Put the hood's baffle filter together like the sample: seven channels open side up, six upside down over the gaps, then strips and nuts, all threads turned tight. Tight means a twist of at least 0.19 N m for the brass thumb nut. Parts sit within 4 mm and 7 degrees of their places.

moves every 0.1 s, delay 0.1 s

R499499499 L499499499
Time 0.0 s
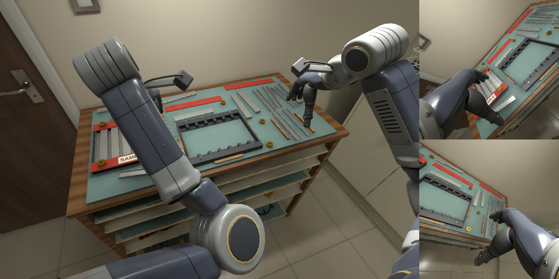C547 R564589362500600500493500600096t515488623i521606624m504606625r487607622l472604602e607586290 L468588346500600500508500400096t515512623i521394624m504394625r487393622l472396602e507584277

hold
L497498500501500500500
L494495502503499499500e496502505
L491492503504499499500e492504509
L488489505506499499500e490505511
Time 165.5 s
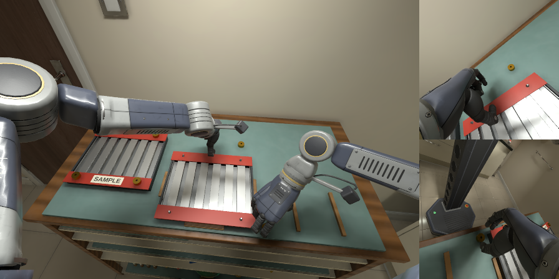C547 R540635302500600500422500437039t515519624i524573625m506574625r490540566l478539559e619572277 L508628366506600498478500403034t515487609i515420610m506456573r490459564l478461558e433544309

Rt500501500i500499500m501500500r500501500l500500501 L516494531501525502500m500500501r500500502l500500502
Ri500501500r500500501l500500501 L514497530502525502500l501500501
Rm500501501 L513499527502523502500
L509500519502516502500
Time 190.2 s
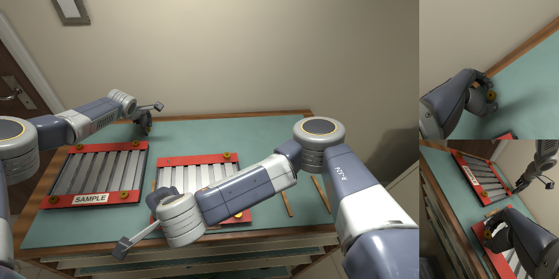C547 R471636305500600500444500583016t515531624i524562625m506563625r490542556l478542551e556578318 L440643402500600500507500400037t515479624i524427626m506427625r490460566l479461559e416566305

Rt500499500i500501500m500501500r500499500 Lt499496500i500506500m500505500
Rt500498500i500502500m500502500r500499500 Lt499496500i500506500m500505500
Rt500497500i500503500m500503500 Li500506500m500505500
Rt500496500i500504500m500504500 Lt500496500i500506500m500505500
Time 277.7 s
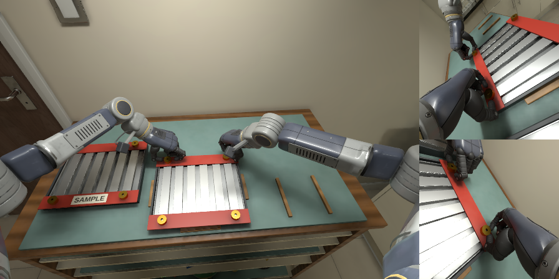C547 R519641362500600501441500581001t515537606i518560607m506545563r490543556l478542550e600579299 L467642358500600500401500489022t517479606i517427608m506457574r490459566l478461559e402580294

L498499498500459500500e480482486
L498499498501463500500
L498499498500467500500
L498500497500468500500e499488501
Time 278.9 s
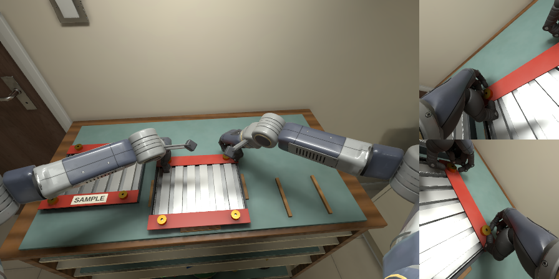C547 R519641362500600501441500581000t515537606i518560607m506545563r490543556l478542550e600579299 L467641357500600500514500401022t517479606i517428608m506457574r490459566l478461559e399584291

L498500498500492500500
hold
hold
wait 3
L497499499
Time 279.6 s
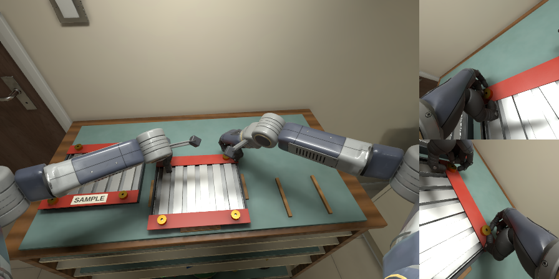C547 R519641362500600501441500581000t515537606i518560607m506545563r490543556l478542550e600579299 L467642357500600500524500403022t517479606i517428608m506457574r490459566l478461559e402585293

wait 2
L498499498
hold
Lt500495500i501505500
L498499498
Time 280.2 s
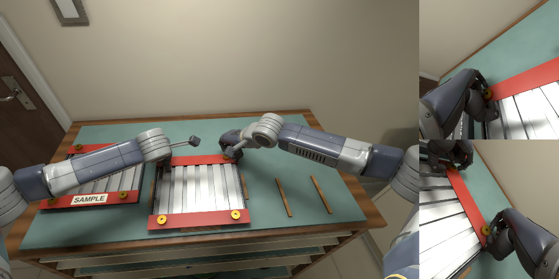C547 R519641362500600501441500581000t515537606i518560607m506545563r490543556l478542550e600579299 L466641357500600500524500403022t517479606i517428608m506457574r490459566l478461559e402585293

Li500505500
L498500498t500498500i500505500
L498500498i500505500
Lt500498500i500505500
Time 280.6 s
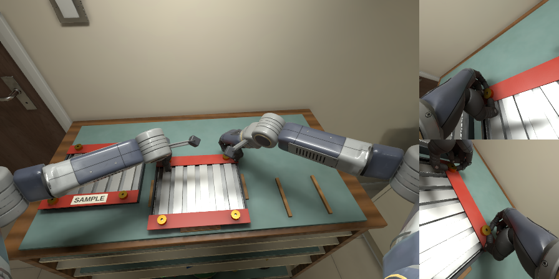C547 R519641362500600501441500581000t515537606i518560607m506545563r490543556l478542550e600579299 L466642357500600500524500403013t517474606i517435608m506457574r490459566l478461559e402585293

L498499498t500497500i500501500
Lt500496500
Lt500497499i501505498m500500499r500500499
Lt501490496i502513494m500500497r500500497l501500498
Lt502484492i504519489
Lt502483491i504518489m500500497r500500497l501500497
L499499498500505500500t502482491i504519489m500500497r500500497
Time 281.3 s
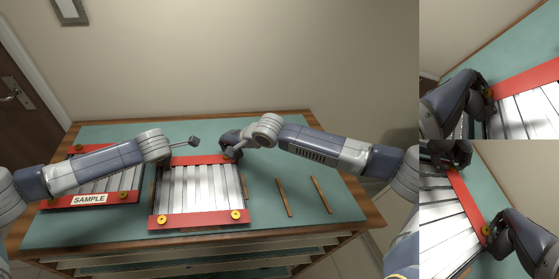C547 R519641362500600501441500581000t515537606i518560607m506545563r490543556l478542550e600579299 L466642357500600500524500403008t517470606i518438608m506457572r490459564l479461558e402585292

L499499498500520500500m500500497r500500497l500500498e487492492
L499499499500534499500m500500497r500500497l500500498
L499499499500540499500m500500497r500500497l500500498e479486485
L499499498501537499500
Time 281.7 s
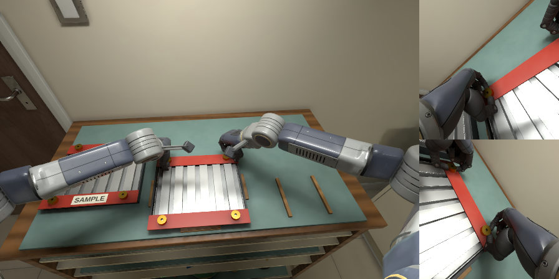C547 R519642362500600501441500581000t515537606i518560607m506545563r490543556l478542550e600579299 L466642357499600499497499400007t520470606i518438608m506457568r490460561l479460555e397583289

L500499498501522499500t496482491m500500497r500499497l500499498
hold
hold
L500499498500511500500m500499498r499499499l500499499
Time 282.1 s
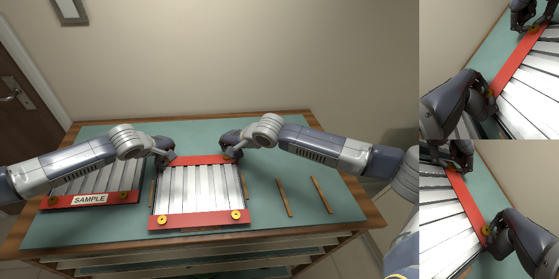C547 R519642362500600501441500581000t515537606i518560607m506545563r490543556l478542550e601579298 L466642357500600500464500407007t522470606i518438608m506457564r490459557l479460553e393579285

L500499498500521500500
L500499498500524499500e499493501
L500499498500523499500t495482491m500499500r500499499l500499499
L500499498500515499500
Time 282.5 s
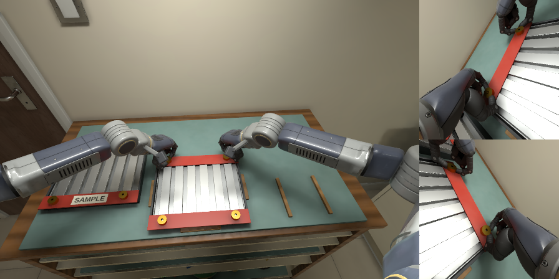C547 R519642362500600501441500581000t515537606i518560607m506545563r490543556l478542550e601579298 L466642358500600500444500417008t523470606i518437608m506456563r490458557l478459552e391577285

hold
L495499500501501501500
hold
hold
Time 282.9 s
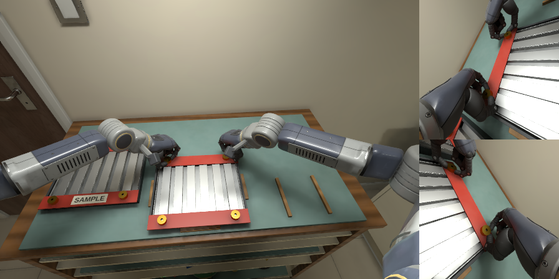C547 R519642362500600501441500581000t515537606i518560607m506545563r490543556l478542550e600579299 L467642357500600500433500426008t520469606i518439608m506455563r490457556l478458551e391577285

R498500498 L495499501500500500500
R505500502
R506500503t505517489i503484490
Rt503511494i502487493
